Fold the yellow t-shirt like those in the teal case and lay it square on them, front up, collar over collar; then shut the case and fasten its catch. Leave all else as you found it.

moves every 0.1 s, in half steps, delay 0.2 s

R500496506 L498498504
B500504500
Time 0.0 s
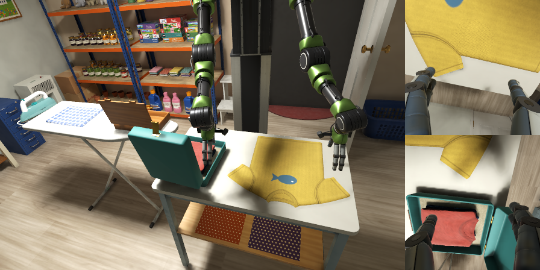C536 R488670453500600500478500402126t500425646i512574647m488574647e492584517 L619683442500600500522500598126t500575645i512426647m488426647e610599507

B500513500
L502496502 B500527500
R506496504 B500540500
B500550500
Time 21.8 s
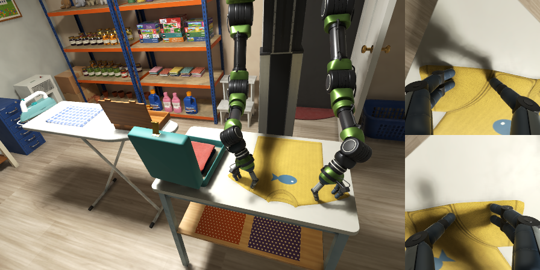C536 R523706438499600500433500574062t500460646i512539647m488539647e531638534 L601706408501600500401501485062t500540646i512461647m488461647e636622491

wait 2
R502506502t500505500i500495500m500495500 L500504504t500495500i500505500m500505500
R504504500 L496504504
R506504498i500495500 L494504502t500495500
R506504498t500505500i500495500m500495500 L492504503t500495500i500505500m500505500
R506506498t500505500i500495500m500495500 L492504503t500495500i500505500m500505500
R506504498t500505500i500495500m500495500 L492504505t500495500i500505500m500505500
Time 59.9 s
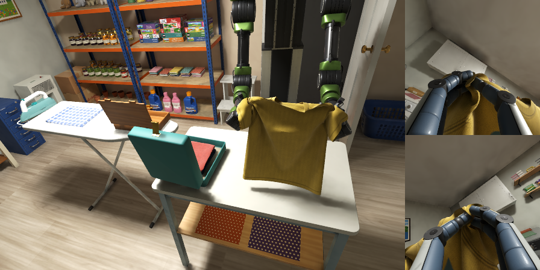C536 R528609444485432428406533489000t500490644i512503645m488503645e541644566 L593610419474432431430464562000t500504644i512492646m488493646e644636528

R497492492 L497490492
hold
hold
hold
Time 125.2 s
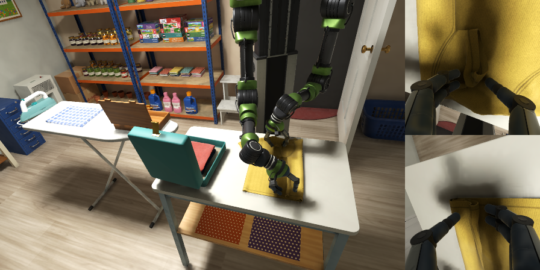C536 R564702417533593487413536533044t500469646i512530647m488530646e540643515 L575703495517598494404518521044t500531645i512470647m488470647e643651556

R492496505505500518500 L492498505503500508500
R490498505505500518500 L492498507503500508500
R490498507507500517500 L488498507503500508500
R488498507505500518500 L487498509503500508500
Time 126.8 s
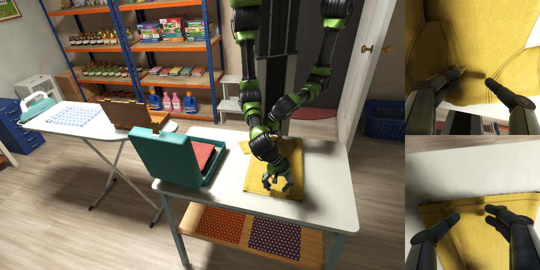C536 R553701421499600501406499535044t500469646i512530647m488530646e542643514 L564701499502600500402502522044t500531645i512470647m488470647e642651555

R485462509 L485462509
R485458509 L485458507
R487464507 L487464507
R492476505 L492476505
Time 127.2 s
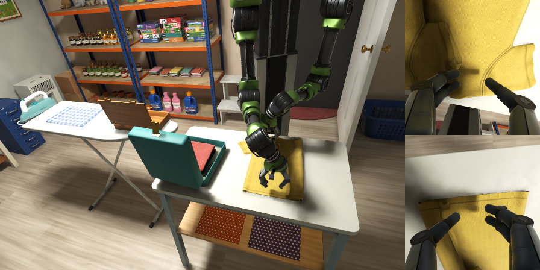C536 R550696422499600500406499535044t500469646i512530647m488530646e541643515 L561696500502600500402502522044t500531645i512470647m488470647e641651554

hold
hold
hold
hold
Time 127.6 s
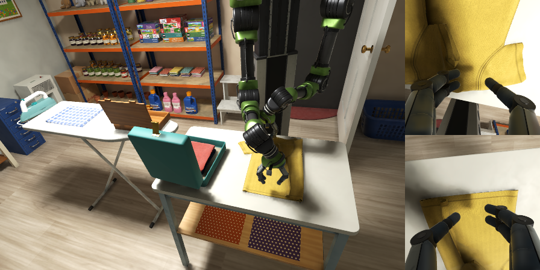C536 R549692423499600500406499535044t500469646i512530647m488530646e541643515 L560692500502600500402502522044t500531645i512470647m488470647e640651553

hold
B498496500
B493486500
B486472500
L492498505498500500500 B479459500
B475451500
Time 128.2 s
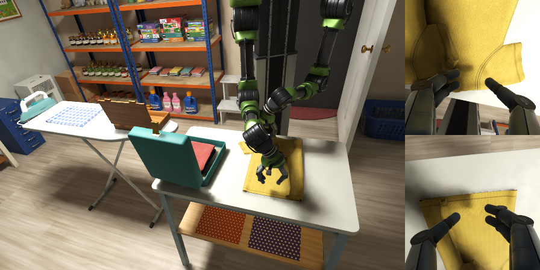C536 R546692424498600501406498535044t500469646i512530647m488530646e536643517 L558692501502600500402502522044t500531645i512470647m488470647e634651555

L490500505 B474450500
R498498502 B477455500
B483466500
B490481500
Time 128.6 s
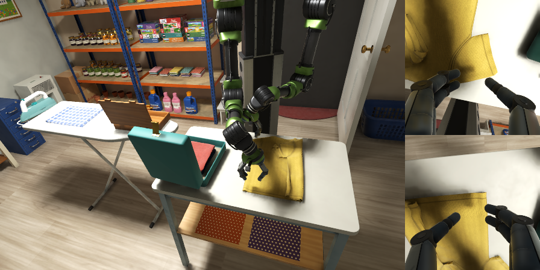C536 R524692432499600500406499535044t500469646i512530647m488530646e515643525 L535692510502600499402502522044t500531645i512470647m488470647e614651564

hold
hold
hold
hold
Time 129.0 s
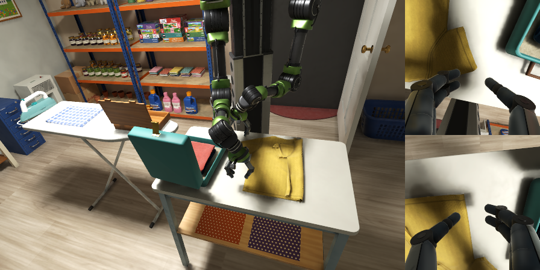C536 R518692435499600500406499535044t500469646i512530647m488530646e510643527 L529692513502600499402502522044t500531645i512470647m488470647e609651566

hold
hold
hold
hold
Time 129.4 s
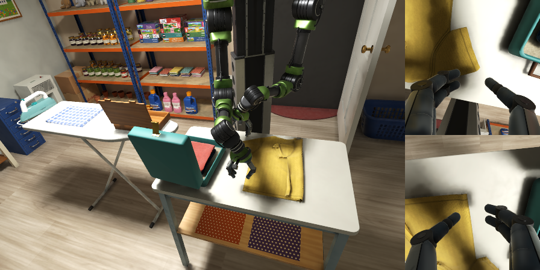C536 R518692435499600500406499535044t500469646i512530647m488530646e510643527 L529692513502600499402502522044t500531645i512470647m488470647e609651566

hold
R502504502 L500506502
R502512502 L496512502500498500500
R502522500 L492522505500496500500
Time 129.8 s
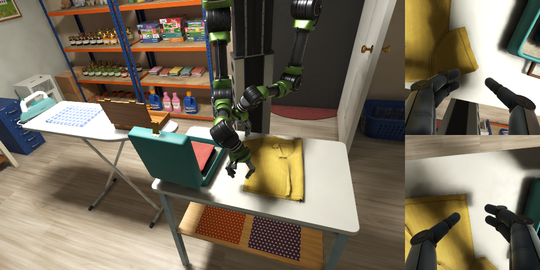C536 R518692435498600500406498535044t500469646i512530647m488530646e510643527 L529692513502600499402502522044t500531645i512470647m488470647e609651566

R504530498 L492528503500494500500
R506536496 L490538503500494500500
R508540495 L490542503500494500500
R508540497 L488542503500494500500
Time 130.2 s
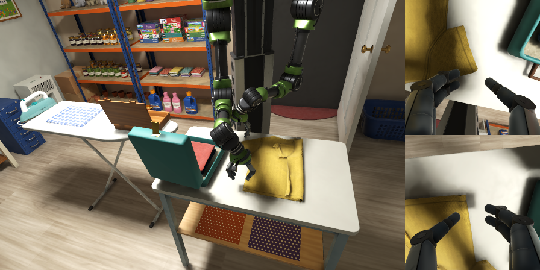C536 R518696434499600501406498535044t500469646i512530647m488530646e510643526 L528696513502600499402502520044t500531645i512470647m488470647e609651566

R506538498 L490536503500494500500
R504530498 L492530503
R504524500 L494524502500496502500
hold
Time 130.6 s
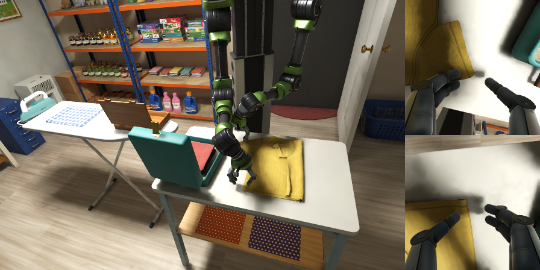C536 R519703433499600501406498535044t500469646i512530647m488530646e510643525 L526703513503600500401503516044t500531645i512470647m488470647e608650566

R502506502
hold
hold
hold
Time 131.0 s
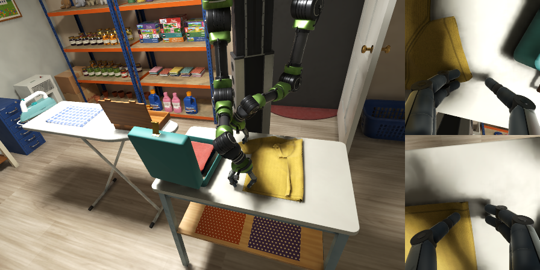C536 R519706433499600501406498535044t500469646i512530647m488530646e511642525 L525705513502600500401502515044t500531645i512470647m488470647e608650566

L502500502
R502500502 L502502502
R502502502 L502504502
R502504502 L502506502
R500504502 L500506502
R500506502 L500508502
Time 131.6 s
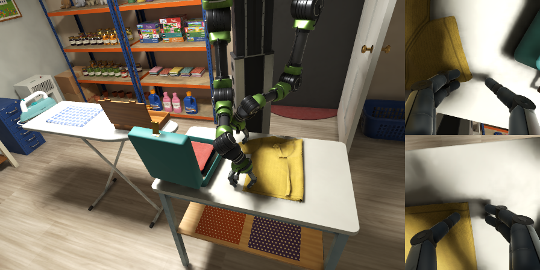C536 R519706433499600500406499535044t500469646i512530647m488530646e511642525 L525706513502600500401502515044t500531645i512470646m488470647e608651566

hold
R500504502
Rt500499500 L502506502500500500500
hold
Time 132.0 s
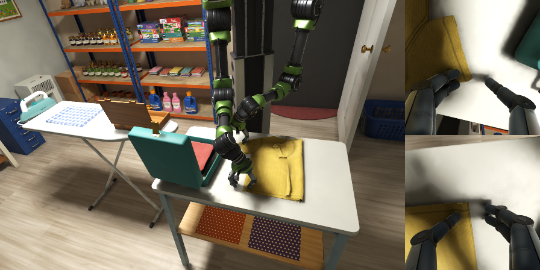C536 R519706433499600500406499535043t500470645i512530647m488530646e510642525 L525706513502600500401502515044t500531645i512470646m488470646e608650566

Lt500500501i500501501
hold
Rt500498501
hold
Li500502500
R502504502t500504500i500495500m500495500 L504506502t500495500i500506500m500505500
R504504502 L506506502i500505500
R506504502t500505500i500495500 L510504501t500494500i500505500m500505500
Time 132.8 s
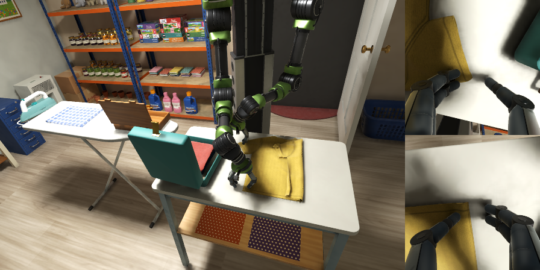C536 R519706433499600500406499535042t500470645i512529647m488530646e510642525 L525706513502600499401502515043t500531646i512470647m488471647e608650566

R506504502t500505500i500495500m500495500 L510504501t500494500i500505500m500505500
R508504501i500495500m500495500 L510504501t500494500i500505500m500505500
R508504501t500504500i500495500 L510504501t500494500i500505500m500505500
R508504501t500504500i500495500m500495500 L510504501t500494500i500505500m500505500
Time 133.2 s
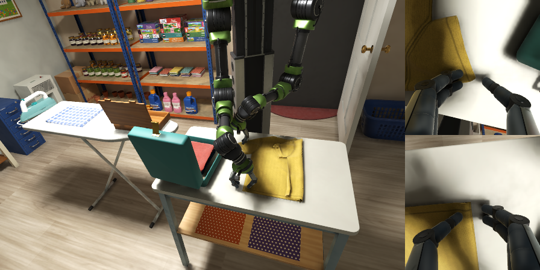C536 R520706433499600500406499535031t500475645i512523647m488523646e511642525 L526706513501600500401502515031t500524646i512476646m488477646e609651566

R508504499t500504500i500495500m500495500 L512504501t500494500i500504500m500505500
R508504499t500504501i500495500 L512504501t500494500i500504500m500505500
R508504499t500503501i500495500m500495500 L512504501t500494500i500504500m500505500
R508504501t500503501i500495500m500495500 L510504501t500494499i500504500m500505500
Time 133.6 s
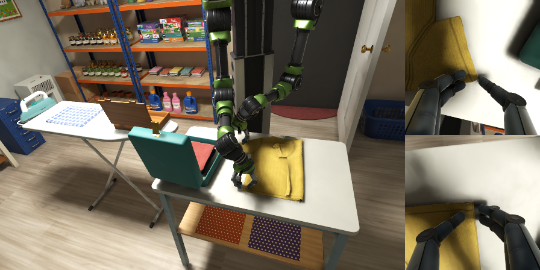C536 R522706432499600500406499535021t500480645i512517647m488518646e511642524 L528706512501600499401501515019t500518646i512481646m488482646e609651566

R508504501t500504500i500495500m500495500 L510506501t500494500i500504501
R508504501t500504500i500495500m500495500 L510506501t500495500i500503501m500504500
R508504499t500504500i500494500m500495500 L510504501t500495500i500504500m500504500
R508504499t500503501i500494500m500495500 L512506501t500495500i500504500m500504500
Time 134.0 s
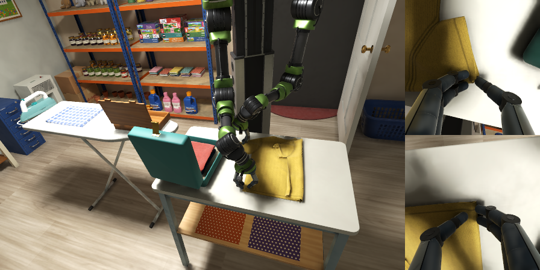C536 R523706432499600500406499535010t500485645i512512647m488513647e512642524 L529706512502600500401502515007t500511646i512487646m488487646e610651567

R508504499t500503501i500494500m500495500 L512506501t500495500i500504501m500504501
Rt500503501i500494500m500495500 L510504501t500495500i500503501m500504501
R504506502t500504501i500494500m500495500 Lt500495500i500504501m500504501
Rt500504500i500495499m500494499 Lt500494499i500504500m500505500
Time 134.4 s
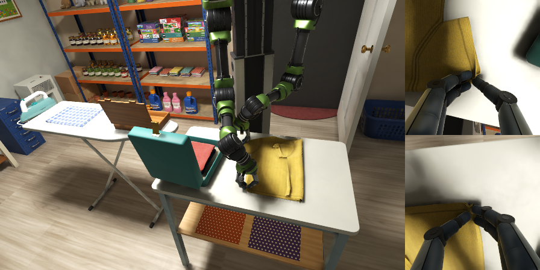C536 R524706431499600500406499535000t500489645i512505647m488508647e512641523 L530706512501600499401502515000t500507646i512492646m488492646e611651567

Rt500505500i500496499m500494499 Lt500495499i500505500m500505500
Rt500502499i500495498m500497499 Lt500498499i500506500m500506500
R498504504t500507497i500491496m500494497 Lt500496498i500502499m500502499
Rt500512494i500487494m500490495 Lt500490496i500506497m500506497
Rt500514494i500486494m500489495 Lt500485493i500509495m500509495
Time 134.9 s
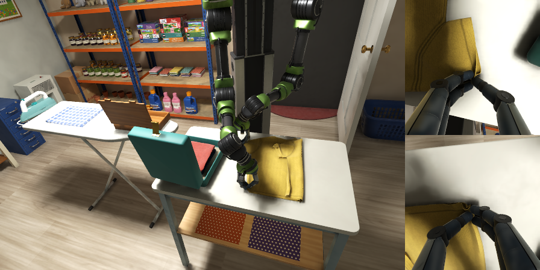C536 R525706431499600500406499535000t500491645i512504648m488504647e512641523 L531706512502600499401502515000t500507647i512494647m488496648e611651567

Lt500483492i500511495m500511495
L502506504
hold
R500504502
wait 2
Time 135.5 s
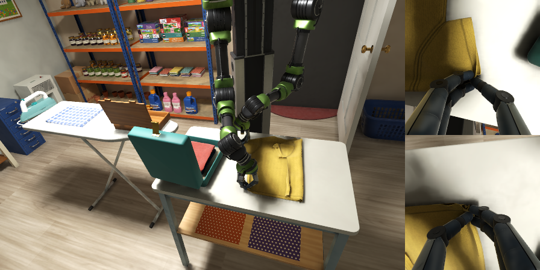C536 R524706431499600500406499535000t500492645i512503648m488503646e512641523 L531706512502600499401502515000t500504646i512494647m488498646e611651567

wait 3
R500500502 L502498502
R500496502502500502500 L504488500502498502500
R502492502502500504500 L504478498
R504486502 L506468498502498504500
R506482502502500506500 L510460497502496506500
R506478502502500506500 L514452495502496506500
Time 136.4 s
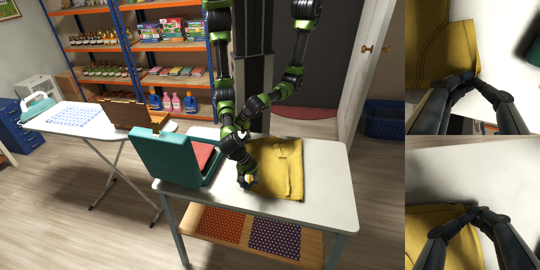C536 R524705431497600501406497535000t500493645i512503648m488501646e512641523 L531703512501600500401501514000t500504646i512493647m488498646e612651568

R510476499503500508500 L521446492502494506500
R512476497 L529444488502494506500
R518476495503500508500 L541444485502494506500
R522476494503500508500 L549448482502494506500
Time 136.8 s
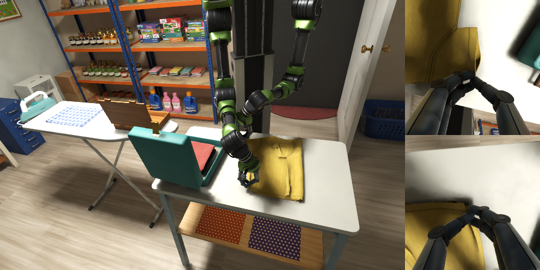C536 R525702431494600503407493535000t500494645i512503648m488501646e514641522 L534695510497600502401497511000t500504646i512493647m488498646e613652568

R524478494503500508500 L553454484502494504500
R524480494502500506500 L553460484502494504500
R520484494 L551468484
R520488496500500504500 L545474484500496502500
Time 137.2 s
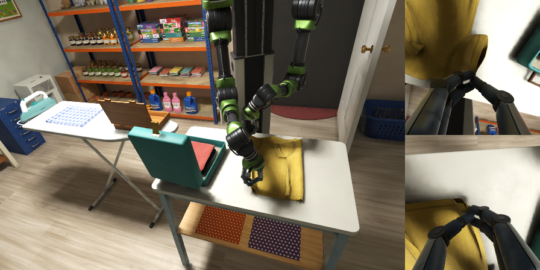C536 R529698430490599504407489535000t500494645i512503648m488501646e515640520 L542687507494600503401493508000t500504646i512493647m488498646e616652569

R516492497500500504500 L539480487500496502500
R514492497 L531484490
L522490494
R506496500
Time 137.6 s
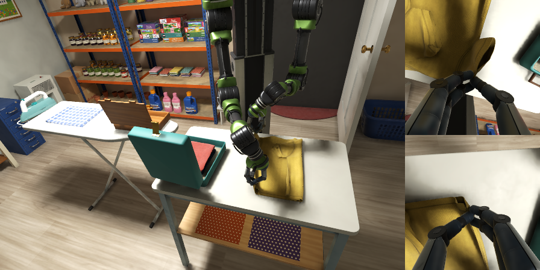C536 R531697429488599505407487535000t500494645i512503648m488501646e517639519 L549683504492600503400492505000t500504646i512493647m488498646e618652570

L504498502
hold
hold
hold
hold
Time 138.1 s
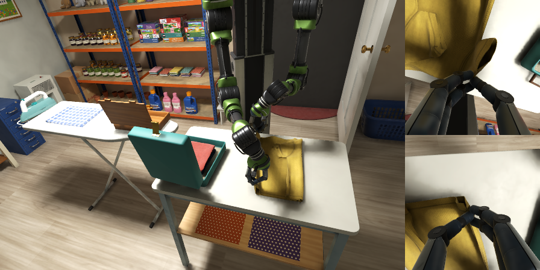C536 R532697428488599505407487535000t500494645i512503648m488501646e517639518 L550683504492600503400492505000t500504646i512493647m488498646e618652570

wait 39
R504496500500500502500 L510496497502498502500
R508494499 L522492494
R514490497500500504500 L531488492502498504500
R516490497 L535486489500498504500
R518490497502500504500 L541488487500496504500
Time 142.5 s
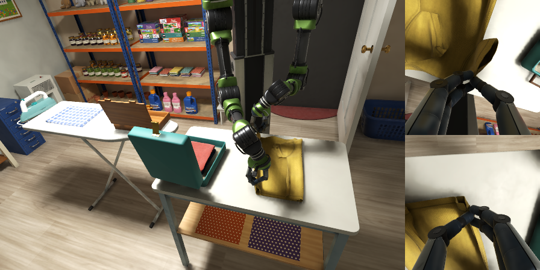C536 R533696428487599505407486535000t500494645i512503648m488501646e518638518 L552682503491600504400491504000t500504646i512493647m488498646e619652570

R518492497 L545488486
R520494494502500504500 L551492484502494502500
R523496492500500504500 L557494482502494504500
R527496492500500506500 L565500479502494504500
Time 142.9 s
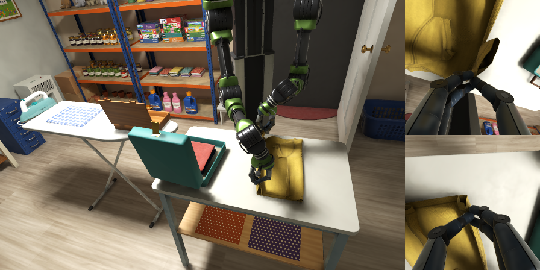C536 R536695427485599506408484535000t500494645i512503648m488501646e519637516 L560680500489599504401489502000t500504646i512493647m488498646e620652571

R529498492500500506500 L570504475502494504500
R531500492502500506500 L576508474502494504500
R531502490502500506500 L578512474502494504500
R531506490503500508500 L578520474502494504500
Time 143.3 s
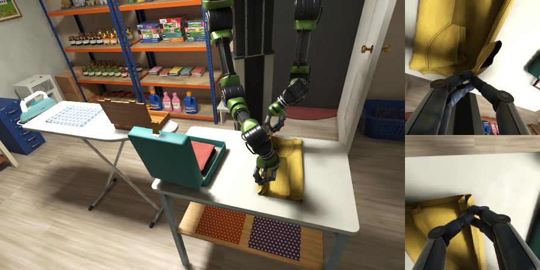C536 R540695425481598507408480534000t500494645i512503648m488501646e522635513 L571680496486599506401486498000t500504646i512493647m488498646e622652572

R531508492503500508500 L574528474502494504500
R529510492503500508500 L568534477502494504500
R526512494502500506500 L563538479502494504500
R522514494500500506500 L555540482502494504500
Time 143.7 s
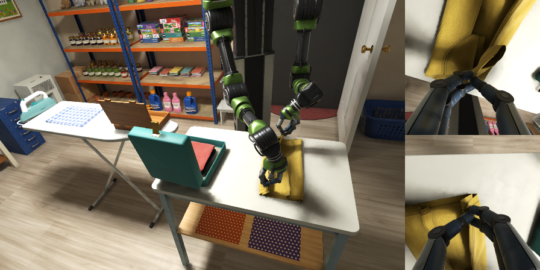C536 R546696423477597509409476534000t500494645i512503648m488501646e526631509 L583684491483598507402483494000t500504646i512493647m488498646e623653572

R518516497500500506500 L547542486502494504500
R514514497500500506500 L535542489502494504500
R512514497502500506500 L525540492502494502500
R508512499 L518536495502494502500
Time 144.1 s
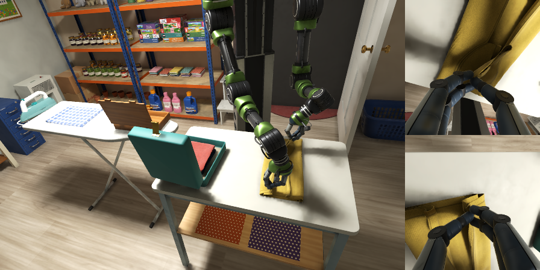C536 R549699422474596510410472534000t500494645i512503648m488501646e528628506 L592692488480598508402481491000t500504646i512493647m488498646e624652571

R506512500500500504500 L514534497502496502500
R504512500500500504500 L510530499502496502500
R502510500 L508528499
R502506500500500502500 L506524500500498502500
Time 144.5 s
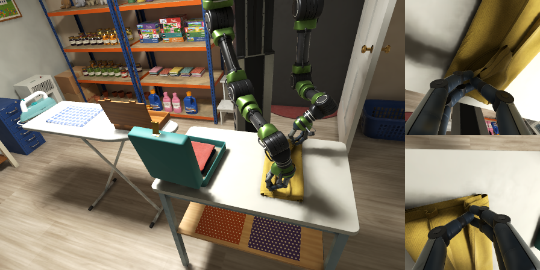C536 R550702422471595511411469534000t500494645i512503648m488501646e530626504 L594698487478597509403480488000t500504646i512493647m488498646e624652571

R500506502500500502500 L504522500500498502500
hold
R500502504 L500506502
hold
